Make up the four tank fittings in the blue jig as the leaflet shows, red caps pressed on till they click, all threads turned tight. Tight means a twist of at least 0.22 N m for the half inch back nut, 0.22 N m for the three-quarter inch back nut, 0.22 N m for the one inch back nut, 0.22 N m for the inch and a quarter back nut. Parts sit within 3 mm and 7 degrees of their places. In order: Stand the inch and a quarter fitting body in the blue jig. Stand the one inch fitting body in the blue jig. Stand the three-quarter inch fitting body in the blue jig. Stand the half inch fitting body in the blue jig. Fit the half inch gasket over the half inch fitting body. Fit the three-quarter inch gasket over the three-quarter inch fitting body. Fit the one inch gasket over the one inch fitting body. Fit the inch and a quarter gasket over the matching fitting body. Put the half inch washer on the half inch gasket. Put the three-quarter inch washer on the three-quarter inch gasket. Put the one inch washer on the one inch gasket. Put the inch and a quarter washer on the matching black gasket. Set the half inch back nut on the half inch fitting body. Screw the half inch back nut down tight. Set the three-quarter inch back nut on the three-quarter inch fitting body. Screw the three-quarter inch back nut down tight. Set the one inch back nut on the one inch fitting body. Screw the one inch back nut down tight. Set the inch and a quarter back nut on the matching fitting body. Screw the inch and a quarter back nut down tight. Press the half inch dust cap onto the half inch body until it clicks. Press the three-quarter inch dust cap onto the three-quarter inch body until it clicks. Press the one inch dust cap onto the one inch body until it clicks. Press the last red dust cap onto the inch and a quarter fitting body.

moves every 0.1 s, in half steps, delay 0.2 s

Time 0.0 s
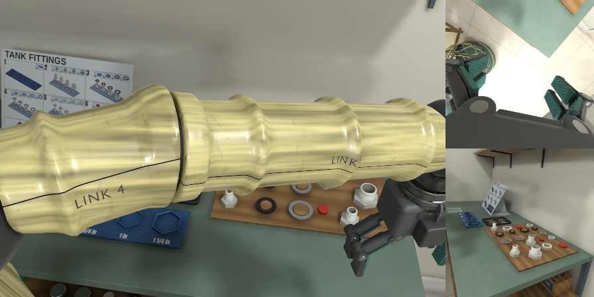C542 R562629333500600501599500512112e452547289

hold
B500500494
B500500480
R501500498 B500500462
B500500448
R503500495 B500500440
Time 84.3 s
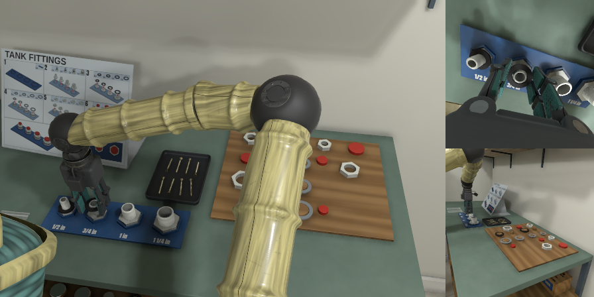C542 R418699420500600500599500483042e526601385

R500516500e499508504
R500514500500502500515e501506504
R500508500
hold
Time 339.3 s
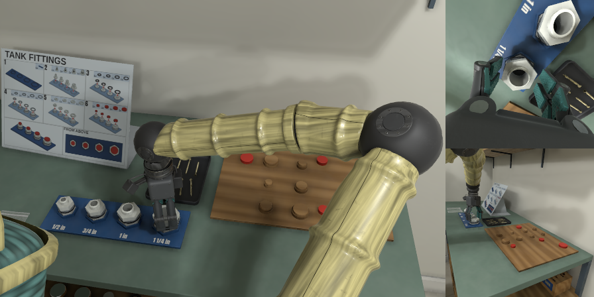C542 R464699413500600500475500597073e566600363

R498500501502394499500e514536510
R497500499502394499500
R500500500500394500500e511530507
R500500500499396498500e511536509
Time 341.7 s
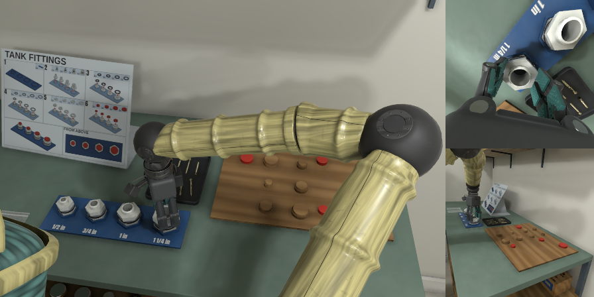C542 R464699412500600500482501598058e566601364

R499502503503608501500e475458488
R499502503502608499500e470456487
R499502503502608499500
R499502503502610499500e461450484
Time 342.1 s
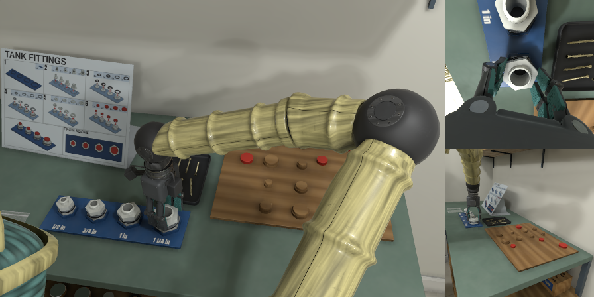C542 R464699412500600499558501581057e561593361

R499502503502612499500
R499502503502612499500e450446483
R499502503499612498500
R501504502499614498500e437442482
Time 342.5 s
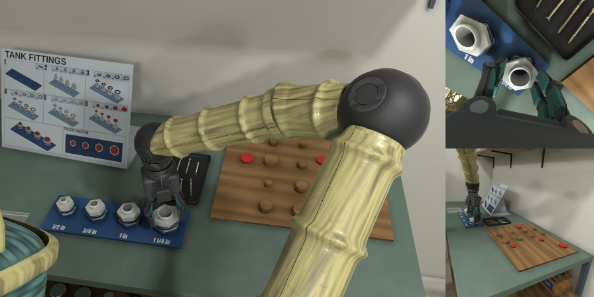C542 R464699412499600500599501512057e553582358

R501504502501618497500e429442478
R501504502501618497500
R501504502499618498500e413442475
R503504501499618498500e407446475
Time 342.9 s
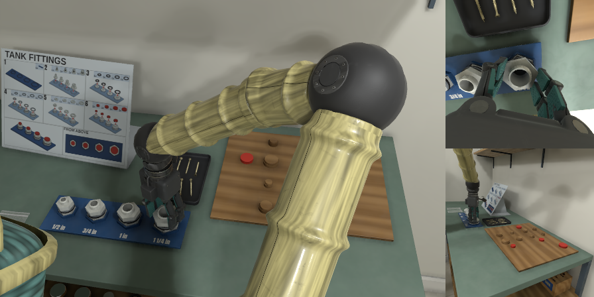C542 R464699412499600500574500432057e541570354

R503504501501618497500e400448475
R502504499501618496500
R502506499499618496500e390460475
R502506499499618496500
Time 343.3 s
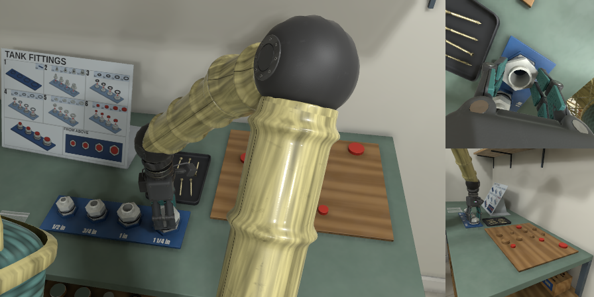C542 R464699413499600500494500400058e523559348

R502506499499602498500e404476478
R502504499501560497500
hold
R502504499499502498500
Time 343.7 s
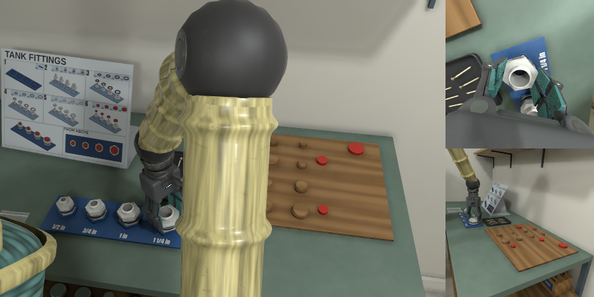C542 R464699413499600500425499433058e502551342

hold
hold
R500500500500500500500
hold
hold
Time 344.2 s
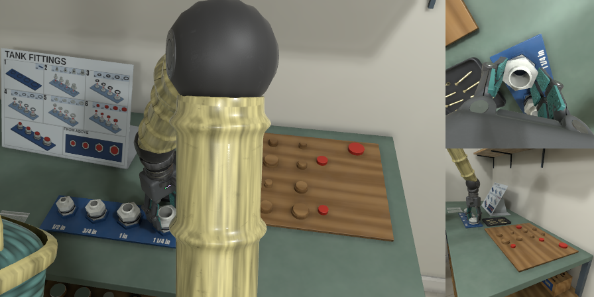C542 R464699413499600500423499436057e499551342

hold
R500500500500500500515
hold
hold
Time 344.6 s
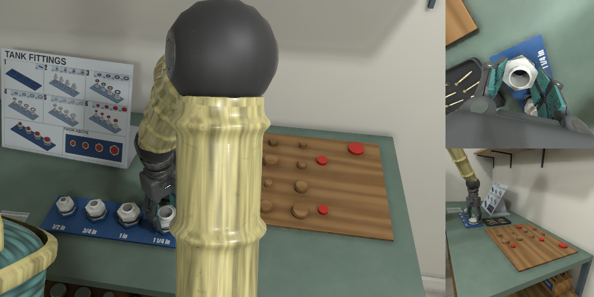C542 R464699413499600500423499437057e499551342

hold
R500500500499490498500
R500502500499450498500e536510511
R499504498499406498500e576522523
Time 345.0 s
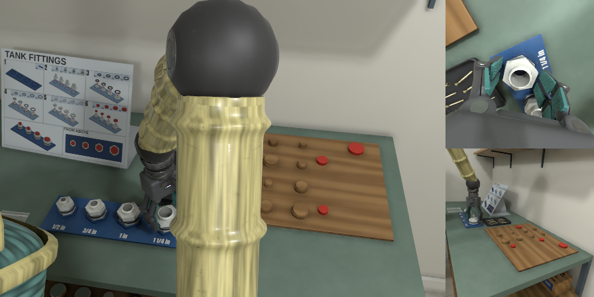C542 R464699413499600500423499436073e499551342

R502504499500386500500
R502500499501384502500e600536527
R497498499501386502500e600542527
R498498501500386500500e595548529
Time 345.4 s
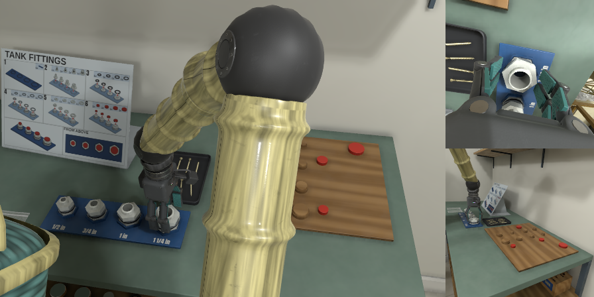C542 R464700413500600500481500402073e512555346

R501500502500384500500
R500500500500384500500e585556526
R499500498500384500500
R500500500500386500500e572560524
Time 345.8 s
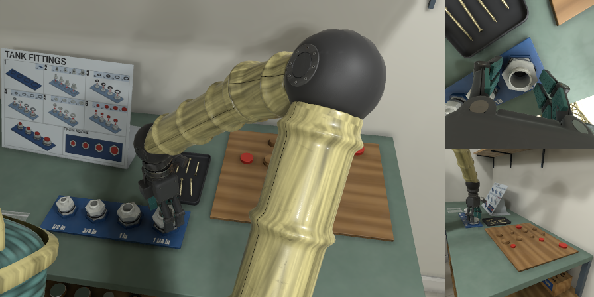C542 R464700413500600500563500422073e532565351

R498500501500386500500
R498500501500384500500e558560522
R498500501500386500500
R500500500500390500500e544554519
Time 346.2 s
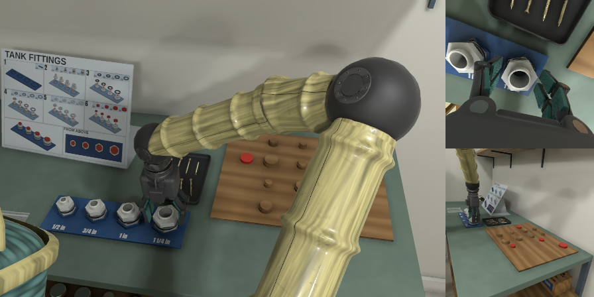C542 R464700413500600500600500498073e548577356

R500500500500390500500
R500500500500390500500e536552517
R500500500500392500500
R500500500500394500500e526546514
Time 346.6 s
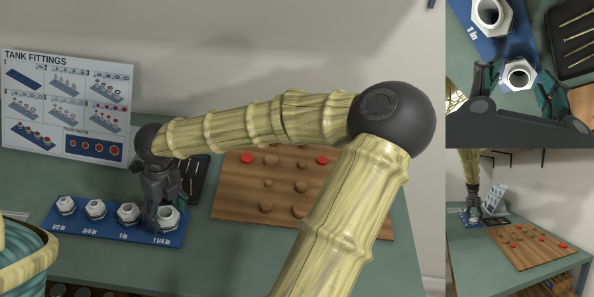C542 R464700413500600500568500573073e558589360

R497500499499394498500e524544513
R497500499500394500500
R498500501500396500500e520540510
R500500500500396500500
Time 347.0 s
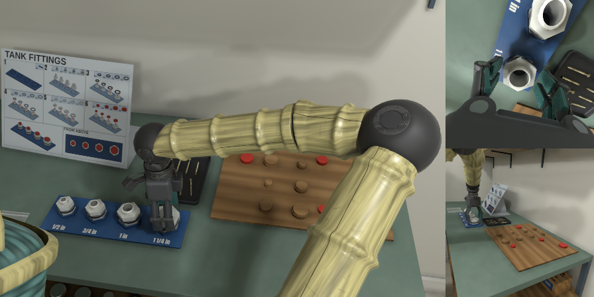C542 R464700412500600500494500600073e564599363

R500500500500394500500e518536509
R500500500500394500500e516536509
R500500500500402500480
R500500500500440500500e508522506
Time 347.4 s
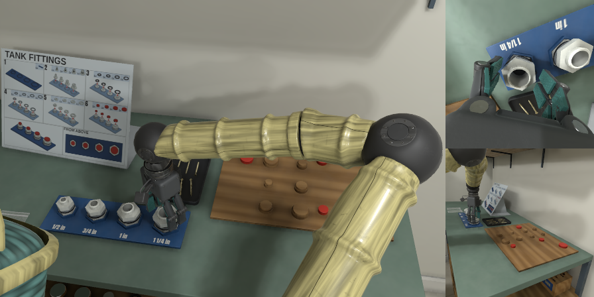C542 R464700413500600500425500566073e568607365

R497500499500478500500
hold
hold
hold
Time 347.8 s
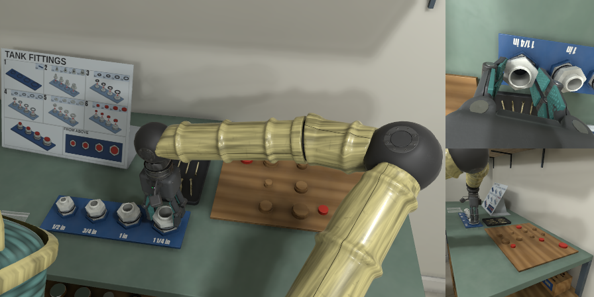C542 R464700413500600500406500534058e571612366

R498500501500542500500
R498500501500584500500e487470494
R497500499500600500500e487470492
R497500499500602500500
R497500499500602500500e484466491
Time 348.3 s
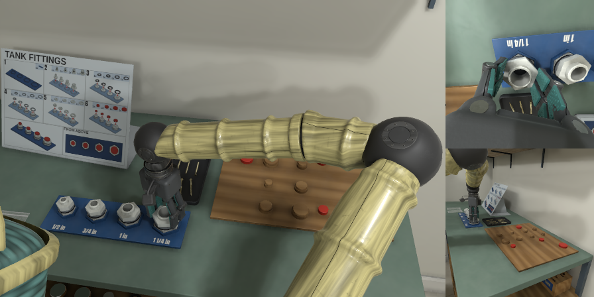C542 R464700413500600500421500561057e569608366

R496500501500600500500
R496500501501600502500e482466491
R496502501503602501500e482466491
R496502501502602499500
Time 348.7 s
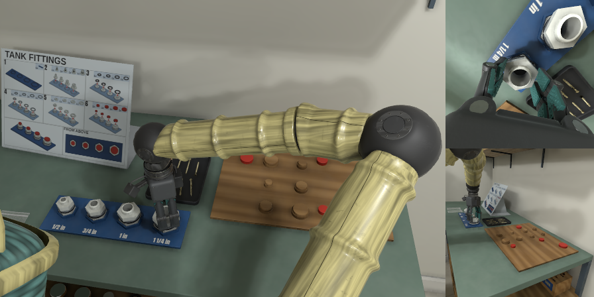C542 R464700412501600499484501599057e565600364

R497502503500600500500e473458488
R497502503500600500500e473460488
R497502503503600501500e470458487
R497502503502600499500
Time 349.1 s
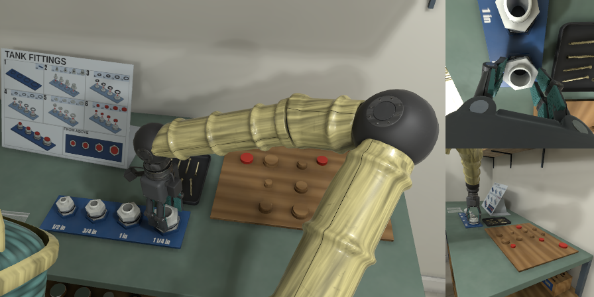C542 R464700412500600499556500583057e560592361

R497502503502602499500e461454486
R499502504502602499500
R499502504502600499500e454452484
R499502504502600499500
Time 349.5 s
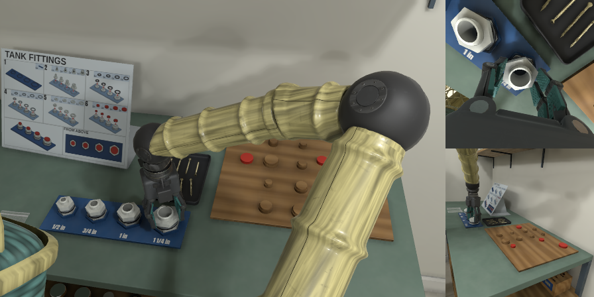C542 R464700412500600499598500522057e553583359

R499502504502598499500e445450481
R499502504502578499500
R501502504502558499500
R501502502502548499500e465474491
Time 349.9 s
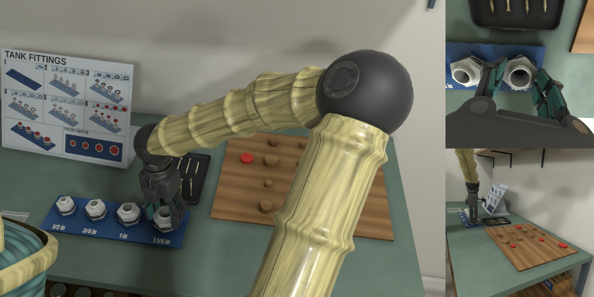C542 R464700412500600500586500449057e543572355

R501502502501546497500
R501502502499546498500
R501502502499546498500e465480491
R503502501501546497500
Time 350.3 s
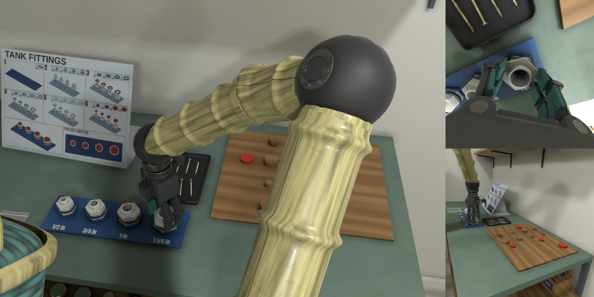C542 R464700412500600500560500420057e536567352

R503502501502546499500
R503502501499546498500e463480490
R503502501499546498500
R503502501499536498500
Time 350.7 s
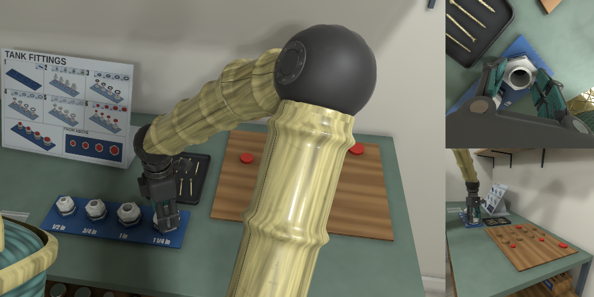C542 R464700412499600500529500404057e528562350

R500500500500484500500e512506504
hold
hold
hold
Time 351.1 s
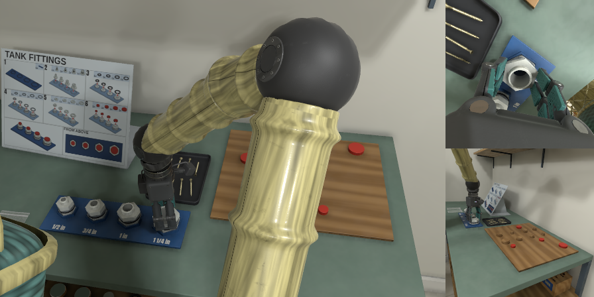C542 R464700412500600500517500401058e525560349

hold
R501502502500504500500
R503504501502508499500
R503504501501510497500
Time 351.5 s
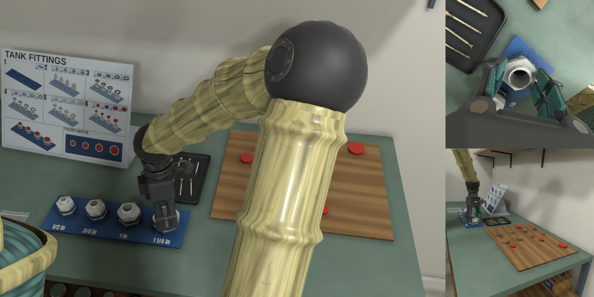C542 R464700412500600500521500402057e526561349

R503504501499510498500
R501504502
hold
hold
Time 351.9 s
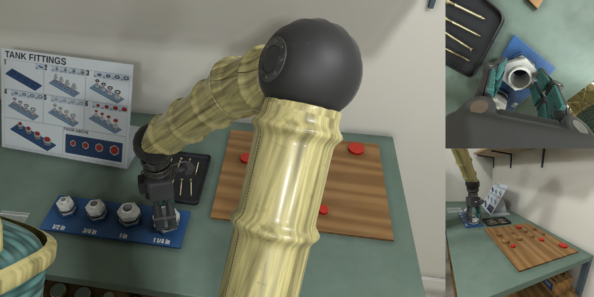C542 R464700412500600500515500401057e524560349

R503504501500504500500
hold
R503504501500506500500
hold
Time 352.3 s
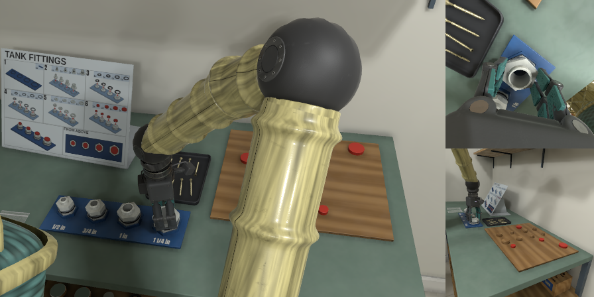C542 R464700412500600500514500401057e524560349

hold
R500500500500500500500
hold
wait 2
R501502502500502500517
